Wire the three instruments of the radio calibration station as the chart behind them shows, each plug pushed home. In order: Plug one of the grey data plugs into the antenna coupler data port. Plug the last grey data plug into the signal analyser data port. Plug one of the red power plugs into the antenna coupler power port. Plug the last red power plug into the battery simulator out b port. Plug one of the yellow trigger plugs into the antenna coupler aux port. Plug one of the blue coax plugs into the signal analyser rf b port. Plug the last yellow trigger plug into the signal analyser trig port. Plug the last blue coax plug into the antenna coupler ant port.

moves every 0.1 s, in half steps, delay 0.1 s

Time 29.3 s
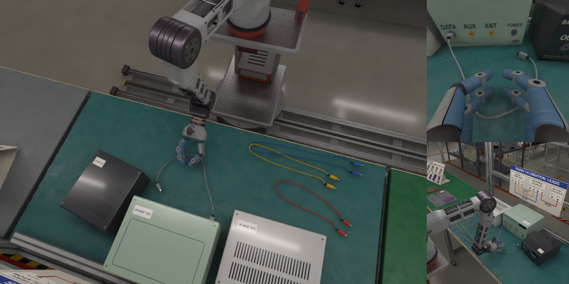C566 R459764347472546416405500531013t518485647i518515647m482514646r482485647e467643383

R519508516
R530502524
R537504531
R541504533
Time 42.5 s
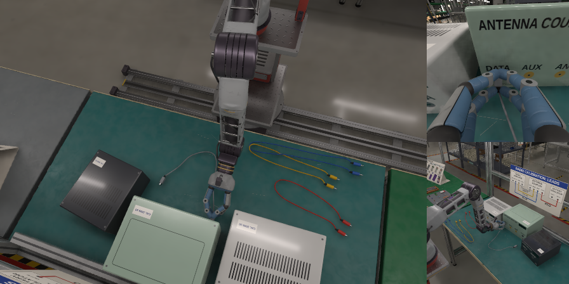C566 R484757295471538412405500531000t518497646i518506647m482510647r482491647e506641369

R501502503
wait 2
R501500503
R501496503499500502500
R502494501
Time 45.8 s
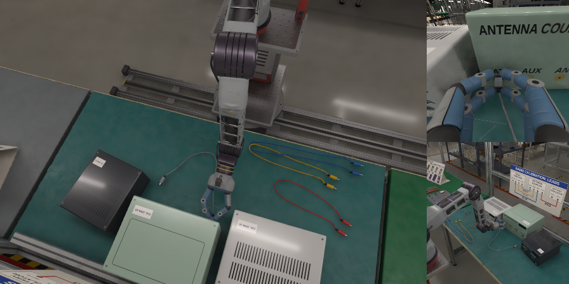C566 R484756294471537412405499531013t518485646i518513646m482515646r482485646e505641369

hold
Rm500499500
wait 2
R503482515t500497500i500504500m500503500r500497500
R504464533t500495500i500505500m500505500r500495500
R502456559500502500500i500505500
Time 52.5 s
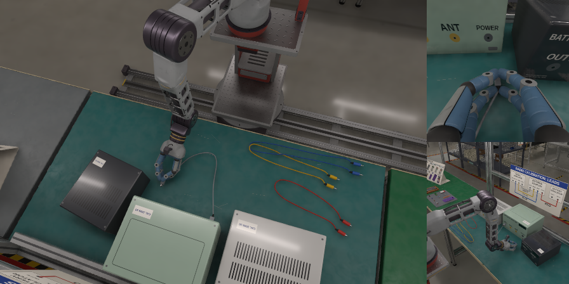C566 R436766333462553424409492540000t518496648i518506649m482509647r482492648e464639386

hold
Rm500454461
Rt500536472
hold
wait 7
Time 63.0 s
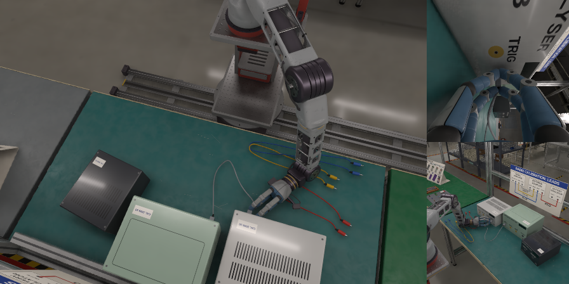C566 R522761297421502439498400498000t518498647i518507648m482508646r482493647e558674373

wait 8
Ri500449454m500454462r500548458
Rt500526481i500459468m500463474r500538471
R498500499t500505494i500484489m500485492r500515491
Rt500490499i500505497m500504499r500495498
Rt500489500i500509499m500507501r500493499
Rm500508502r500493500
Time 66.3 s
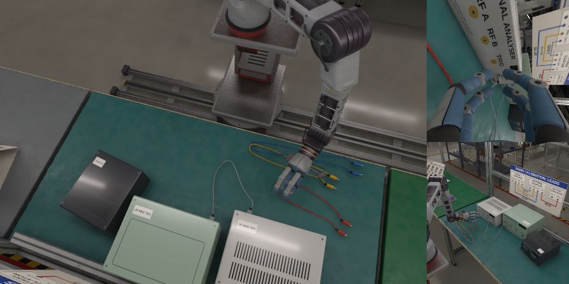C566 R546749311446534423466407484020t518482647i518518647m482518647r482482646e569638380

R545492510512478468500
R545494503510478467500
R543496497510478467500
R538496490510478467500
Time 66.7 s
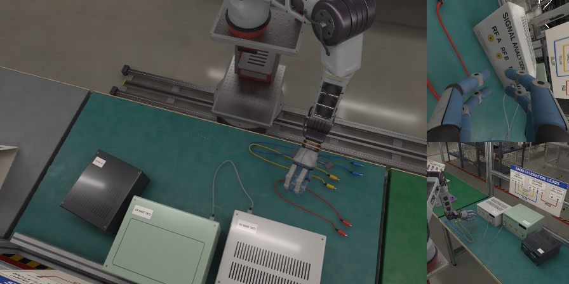C566 R556748313467550420449419471026t518479647i518521647m482521647r482479647e567627383

R536496482509478468500
R531498474509478468500
R530498469510476467500
R524498463510476467500
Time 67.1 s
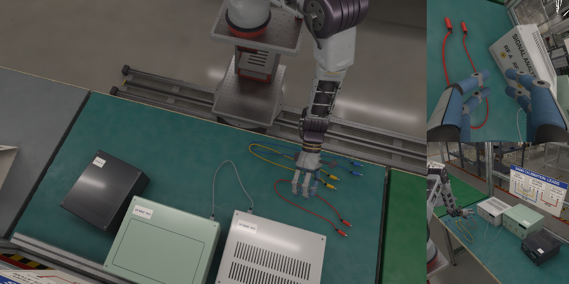C566 R564748309492560420438434457026t518479647i518521647m482521647r482479647e561620383

R520500461510476467500
R519502460510476467500
R520504458508476466500
R521506459508476466500
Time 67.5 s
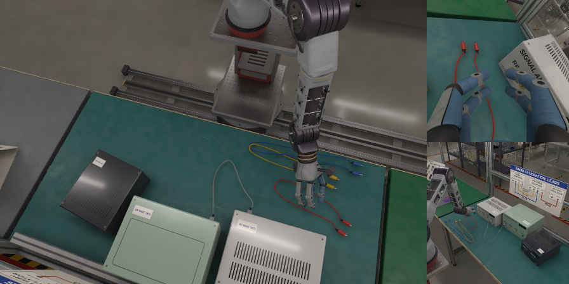C566 R569748302518564425433453443026t518479647i518521647m482521647r482479647e550619379

R523508460510476467500
R526510460510476467500
R529512459508478466500
R534516462508478466500
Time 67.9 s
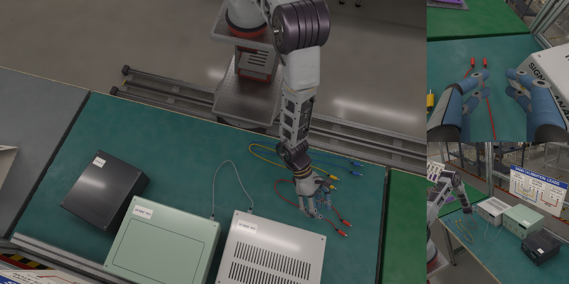C566 R575750294544561434434473430026t518479647i518521647m482521647r482479647e541625375

R539518465507476467500
R540522468509476468500
R542524471508480470500
R544524477507484476500
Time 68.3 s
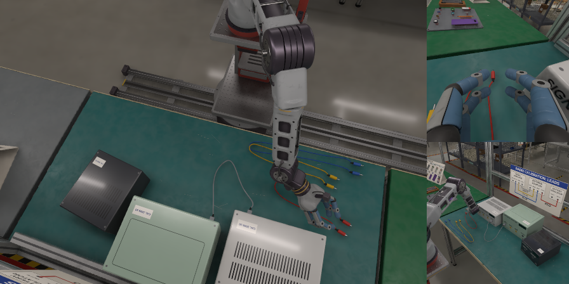C566 R583754287566553446441491420026t518479647i518521647m482521647r482479647e536638370

R543524481504488481500
R537520484502492489500
R530518488
R520508493
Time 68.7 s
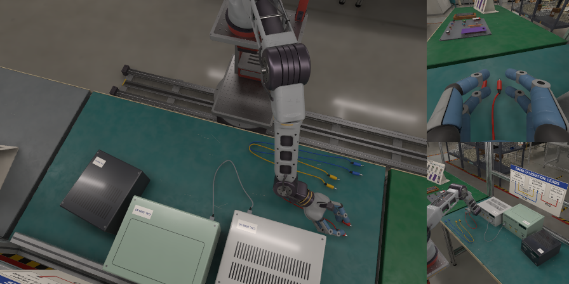C566 R591758284574547453447500415026t518479647i518521647m482521647r482479647e537651368

hold
hold
hold
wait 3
R500510496501508498500t500503500i500497500m500497500r500503500
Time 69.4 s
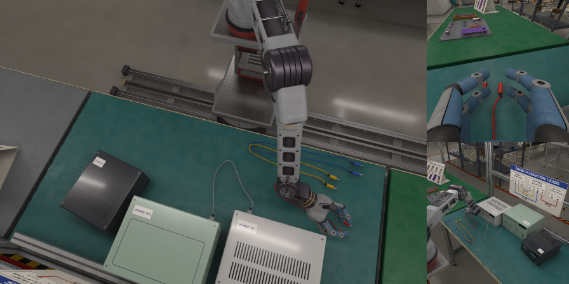C566 R593759283575547453447499415026t518479647i518521647m482521647r482479647e538653368

R502522492501516498500t500506498i500492498m500492498r500508498
R503530495502520501500t500502500i500499500m500499500r500501500
R502528497502518501500t500503499i500497499m500497499r500503499
R502526497500512500500t500499501i500502501m500502501r500498501
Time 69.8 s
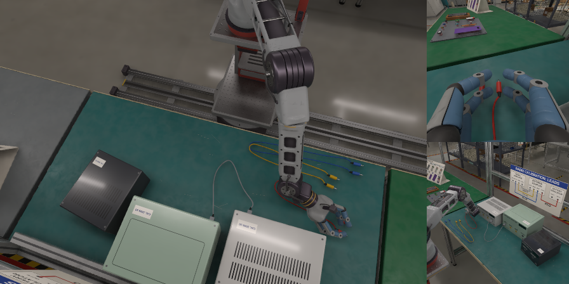C566 R594762282572547448441500419018t518483646i518517646m482517646r482483646e540655368

R504524498
R503516499r500499501
hold
hold
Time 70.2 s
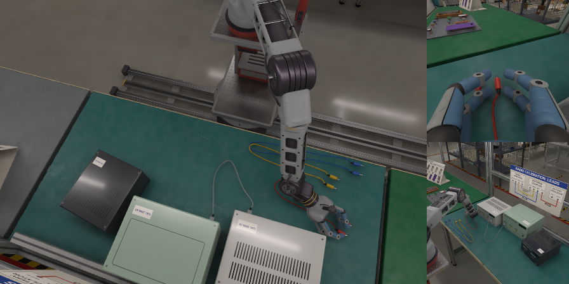C566 R594767281568547443436501423020t518482647i518518646m482518646r482482646e542659368

Rt500503500i500498500m500499500r500502500
Rt500506500i500495500m500495500r500505500
Rr500505500
Rt500506500i500495500m500495500r500505500
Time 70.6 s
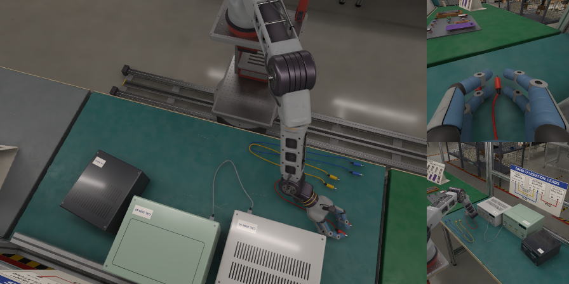C566 R594767281568547443436500423016t518485647i518516647m482517647r482483647e542659368

Rt500506500i500495500m500495500r500506500
Rt500506500i500495500m500495500r500506500
Rt500506500i500495500m500495500r500506500
Ri500495500m500497500r500506500
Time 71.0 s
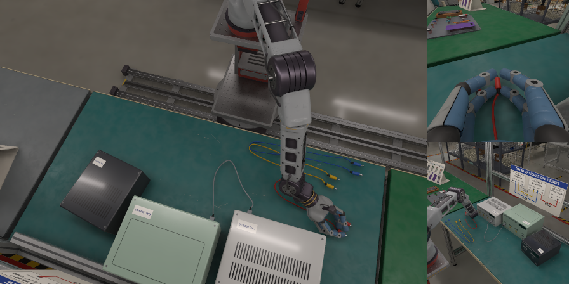C566 R594767281568547443436500423004t518491647i518511647m482512647r482489647e542659368

Rt500502499i500498499m500497499r500503499
Rt500508496i500489495m500488495r500512494
Rt500509496i500488495m500487495r500513494
Rt500509496i500488495m500486494r500514494
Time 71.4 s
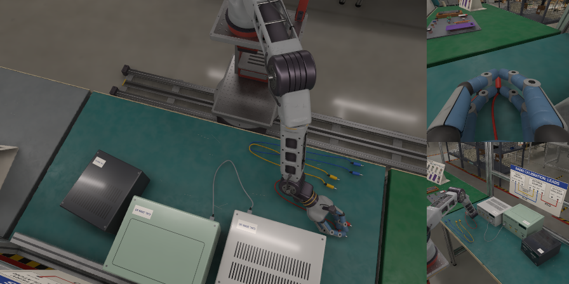C566 R594767281568547443436500423000t518495647i518508647m482511647r482491648e542659368

R500500500t500509496i500487494m500485494r500515494
Rt500510495i500485493m500484493r500516493
Rt500511495i500484492m500483492r500517492
Rt500512494i500483492m500481491r500518491
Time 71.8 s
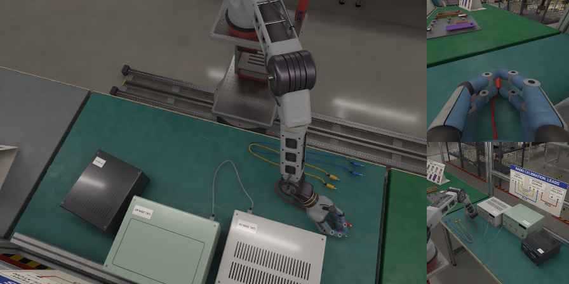C566 R594767281568547443436500423000t518496647i518507647m482510647r482492647e542659368

Ri500482491m500480491r500520490
Rt500513493i500480490m500479490r500521489
Rt500514493i500479490m500478489r500522489
Rt500515492i500478488m500477488r500523487
Ri500477487m500476487r500524486
Rt500516491i500476487m500475486r500525486
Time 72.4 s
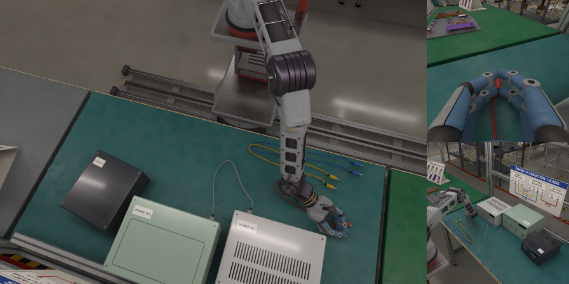C566 R594767281568547443436500423000t518497646i518507647m482509647r482493647e542659368

Rt500517490i500475486m500473485r500526485
Rt500518490i500474485m500472485r500527485
Rt500519489i500473484m500471484r500528483
Ri500471483m500470483r500529482
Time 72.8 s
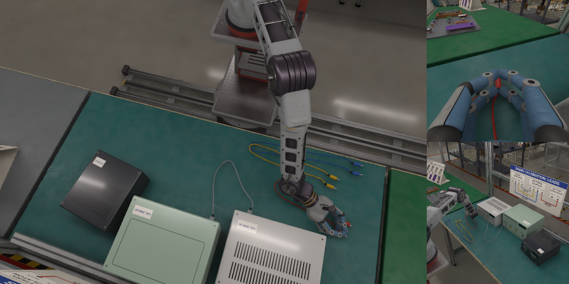C566 R594767281568547443436500423000t518497646i518507646m482509647r482493647e542659368

Rt500520488i500470482m500469482r500530481
Rt500521487i500469481m500468481r500531480
Rt500522487i500469480m500467480r500533479
Rt500522486i500467479m500466479r500534478
Rt500523486i500466478m500465478r500534477
Rt500524485i500466477m500465477r500535476
Rt500524484i500465476m500464475r500536475
Rt500525484i500464475m500463475r500537474
R500498500t500526483i500463474m500462474r500538473
R495482501t500526482i500462472m500461472r500539471
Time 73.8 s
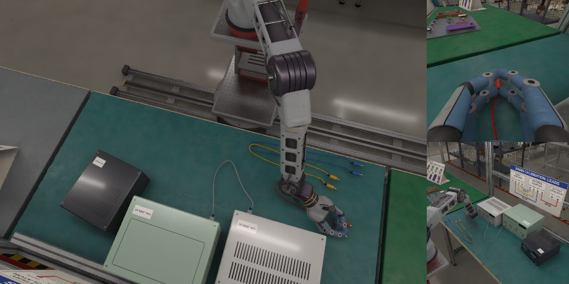C566 R594767281568547443436500423000t518497646i518507646m482508647r482493647e542659368

R489460503500502500500t500527481i500461471m500460471r500540470
R474436508500504500500t500528481i500460470m500459470r500541469
R460426516500508500500t500528480i500459469m500458469r500542468
R439430529500512500500t500529480i500459468m500458468r500542467
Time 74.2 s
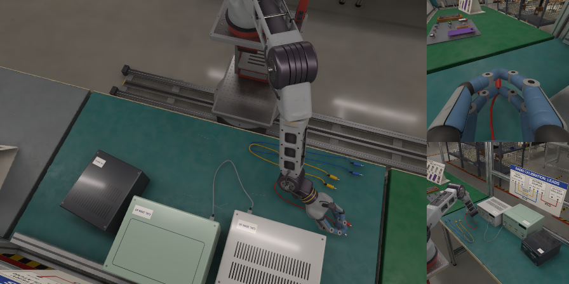C566 R592760282567547442435500424000t518498646i518507646m482508647r482493647e541651368

R425446542502514501500t500529479i500458467m500457467r500543466
R413464549503516499500t500530478i500457466m500456465r500544465
R410476554501518498500t500531477i500456464m500455464r500545463
R408490555500520500500i500456463m500455463r500545462
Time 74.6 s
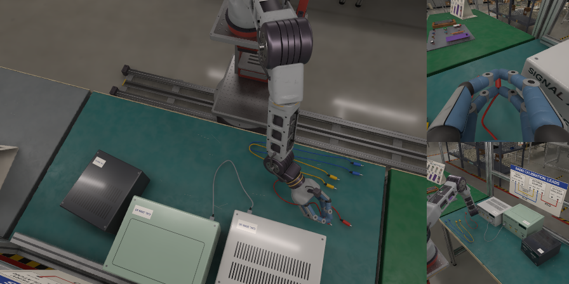C566 R577748290561547436428501431000t518498646i518507646m482508647r482493647e534633371

R406496554500520500500t500532476i500455462m500454462r500546461
R406500554502520501500t500532475i500454461m500453461r500547460
R404500553502522501500t500533475m500453460r500547459
R405500549500524500500
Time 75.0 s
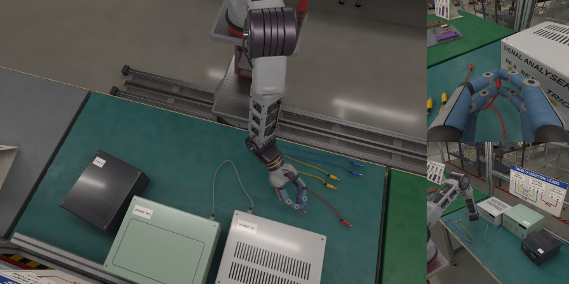C566 R555746302550548428417501444000t518498645i518507646m482508647r482493647e525626372

R402502545500524500500
R400502544502524501500
R400500541502524501500
R399500538500526500500
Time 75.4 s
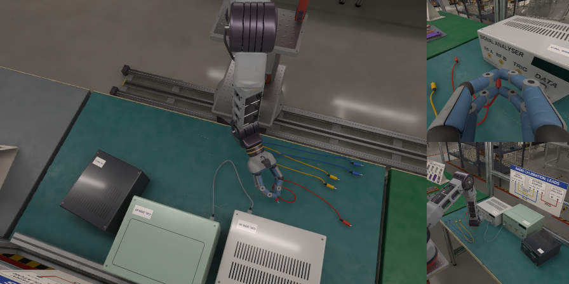C566 R537746310539548421410501456000t518498645i518507646m482508647r482493647e514623374

R398500536500526500500
R398502536502526501500
R398500536502526501500
R398500533500526500500
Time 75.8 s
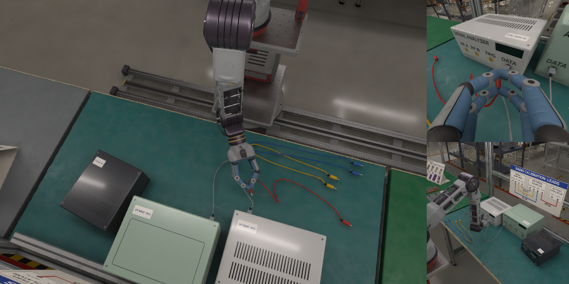C566 R514746319522549416403501475000t518498645i518507646m482508647r482493647e503622376

R396500532500524500500
R397502530500524500500
R397502530502524501500
R398502528502526501500
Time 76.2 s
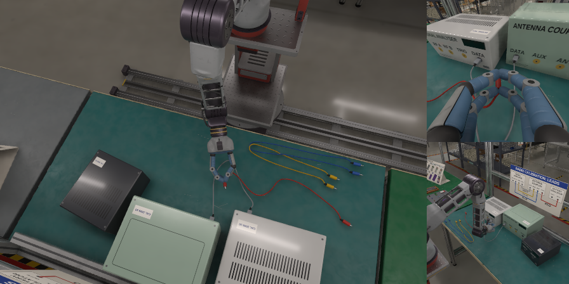C566 R492746325507549413400501492000t518498645i518507646m482508647r482493647e489621379

R394500526500524500500
R395502525500524500500
R394504524502522501500
R394506519502522501500
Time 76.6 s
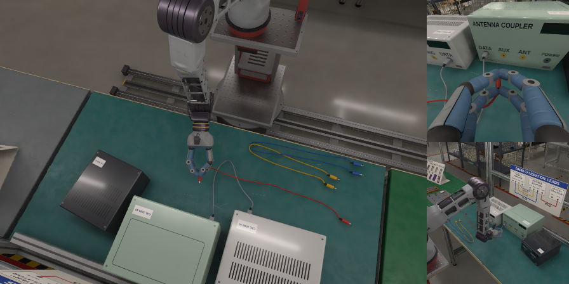C566 R471747331493549413400501509000t518498645i518507646m482508647r482493647e477621385

R392508514500520500500
R394514503500520500500
R397516491500518500500
R414522473502516501500
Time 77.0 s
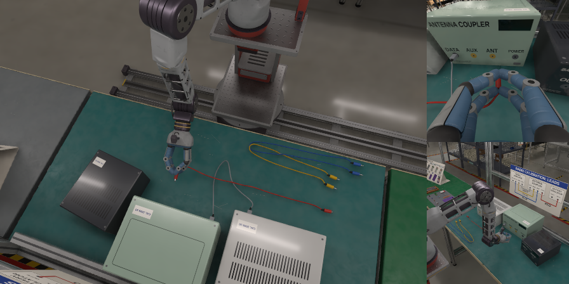C566 R449749333481550415403501523000t518498645i518507646m482508647r482493647e466623391

R434528459502514501500
R459526448502510501500
R475520448500508500500
R487510455
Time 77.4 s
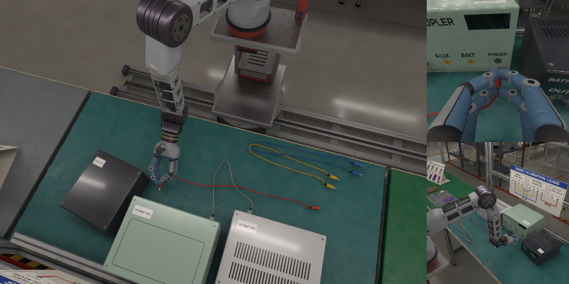C566 R436754324474550418405501531000t518498645i518507646m482508647r482493647e462629390

R490504466
R494500483
hold
hold
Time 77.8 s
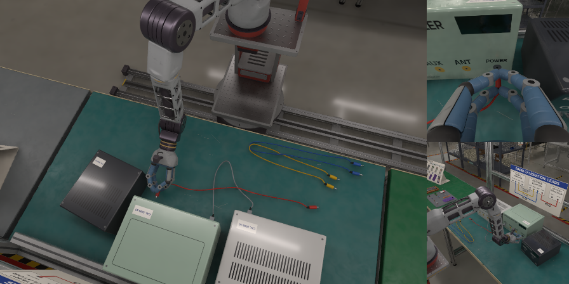C566 R434755319473550418405501532000t518498645i518507646m482508647r482493647e464632388

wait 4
R499500497
R500502493
R499502490
R497502489
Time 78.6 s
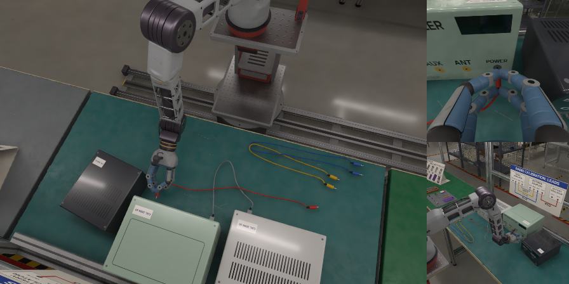C566 R434755318473550418405501532000t518498645i518507646m482508647r482493647e464632388

R496500491
R498502492
R499502490500498500500
R497502489
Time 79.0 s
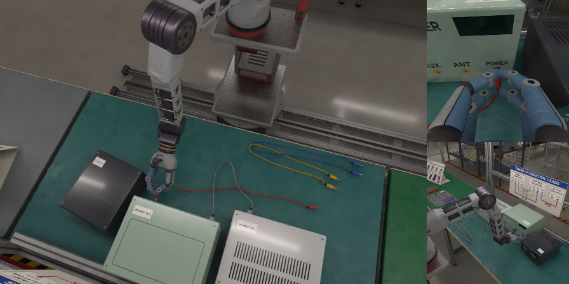C566 R434756316473550418405501532000t518498645i518507646m482508647r482493647e464633388

R496500491
R496500491
R496500491
R496500491
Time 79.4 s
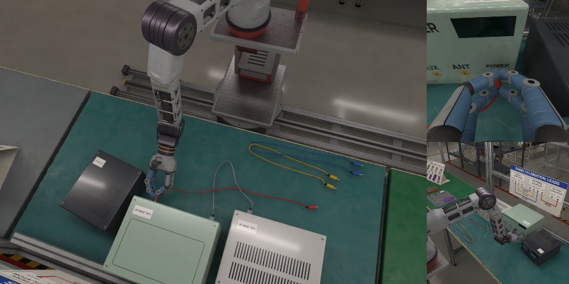C566 R433756314473550418405501531000t518498645i518507646m482508647r482493647e464634387

R498500492
R499500490
R496500491
R497500489
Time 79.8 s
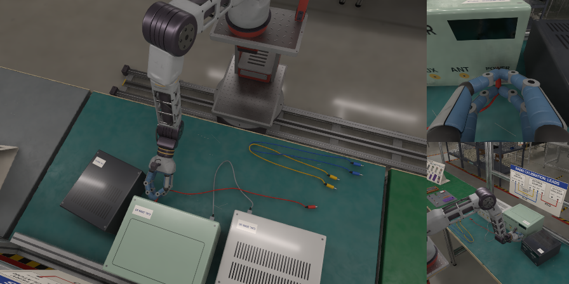C566 R432756312473550418405501531000t518498645i518507646m482508647r482493647e465634387

R495498488
R495498485
R494498483
R495496481
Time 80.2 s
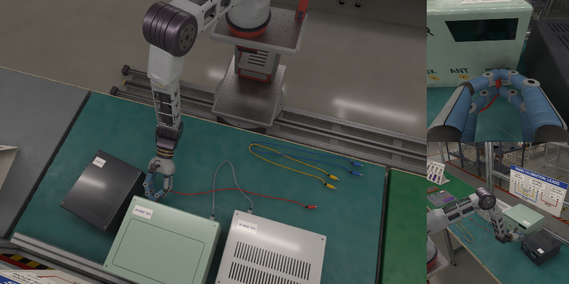C566 R432756311473551418405501531000t518498645i518507646m482508647r482493647e465634387

R493496480
R493496477
R493498480
R500500500499500502500
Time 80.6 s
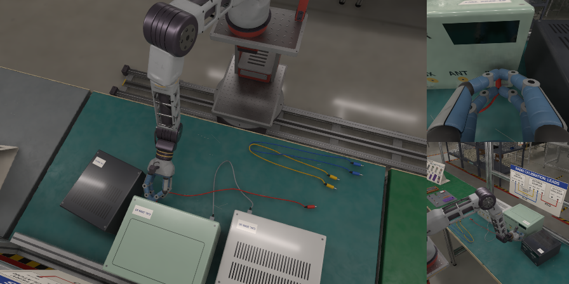C566 R432756310473551418405501531000t518498645i518507646m482509647r482493646e465634387

hold
hold
hold
hold
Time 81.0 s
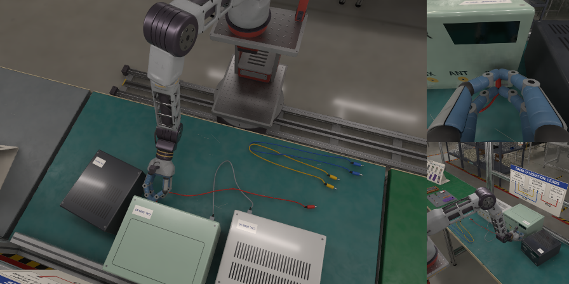C566 R432756310473551418405500531000t518498645i518507646m482508647r482493647e465634386

hold
R500498500497500501500
R502498501
R501498503
hold
R501500503
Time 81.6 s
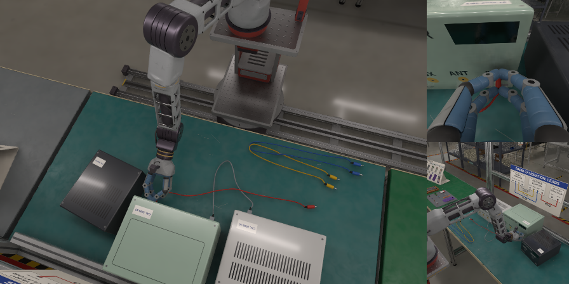C566 R432756310473550418405500532000t518498645i518507646m482508647r482493647e465635386

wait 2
R500500500t500529479i500457466m500456465r500543465
Rt500513490i500474484m500473483r500526483
R501498498t500494499i500499497m500498497r500501497
Rt500487501i500509500m500507500r500491500
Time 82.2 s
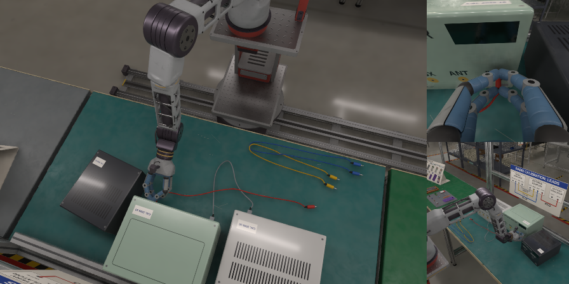C566 R432756310473550418405500531000t518496645i518506646m482509647r482493646e465635386

Rm500509500r500490500
Rm500509501r500490501
R501498503i500503501m500503500r500497500
R506482513t500496500i500504500m500503500r500497500
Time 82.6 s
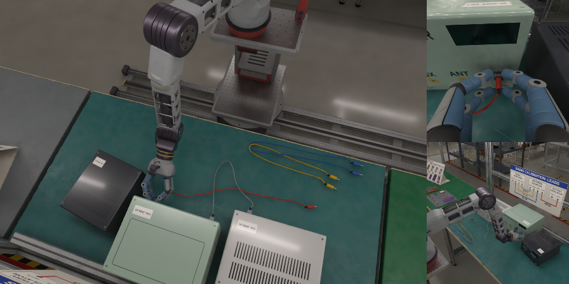C566 R432755310473550418405500531014t518485646i518515646m482517646r482483646e465634386

R519464527500498500500t500494500i500506500m500504500r500496500
R545458542500488500500
R570466550500478500500
R588478551500470500500m500501500
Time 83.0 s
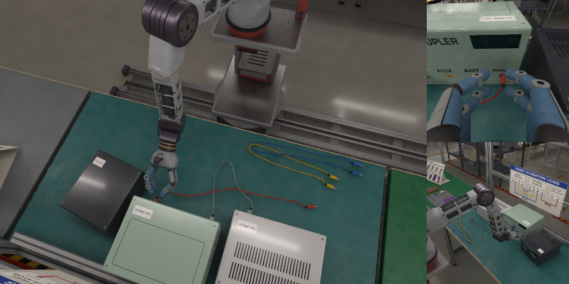C566 R436750315475550417404500529024t518480646i518520646m482520646r482480646e466628388

R597488547500466500500
R600494547500462500500
R601496545500460500500
R600498540501458498500
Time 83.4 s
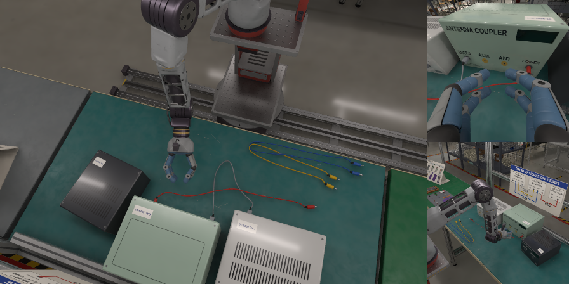C566 R458746326497550413400500503026t518479646i518521646m482521646r482479646e467621390

R597500531501458498500
R595500523498458499500
R596500514498458499500
R594502502500458500500
